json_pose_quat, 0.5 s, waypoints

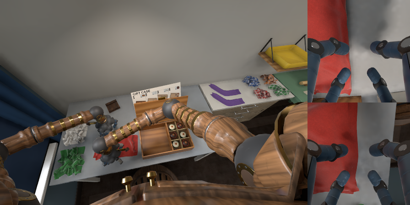R 322 221 89, 0 0 -100, -64 77 0, 60, tips 0 -40 179, 40 0 179, 0 40 179, -40 0 179. L 524 257 89, 0 -1 -100, 77 63 0, 60, tips 0 42 178, 37 0 178, 0 -37 178, -38 0 178. Base. Camera 107 -10 1010, 55 -11 -83, -19 -98 0
{"right": {"position": [0.322, 0.221, 0.089], "rotation": [0.001, 0.338, -0.941, 0.002], "gripper": 0.060, "thumb": [0.000, -0.040, 0.179], "index": [0.040, 0.000, 0.179], "middle": [0.000, 0.040, 0.179], "ring": [-0.040, 0.000, 0.179]}, "left": {"position": [0.524, 0.257, 0.089], "rotation": [0.002, 0.427, 0.904, -0.002], "gripper": 0.060, "thumb": [0.000, 0.042, 0.178], "index": [0.037, 0.000, 0.178], "middle": [0.000, -0.037, 0.178], "ring": [-0.038, 0.000, 0.178]}, "base": [0.000, 0.000, 0.000]}

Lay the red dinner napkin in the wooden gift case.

{"right": {"position": [0.324, 0.228, 0.078], "rotation": [0.002, 0.335, -0.942, 0.002], "gripper": 0.061}, "left": {"position": [0.520, 0.246, 0.080], "rotation": [0.002, 0.430, 0.903, -0.003], "gripper": 0.054, "thumb": [0.000, 0.038, 0.177], "index": [0.033, 0.000, 0.177], "middle": [0.000, -0.033, 0.177], "ring": [-0.033, 0.000, 0.176]}}
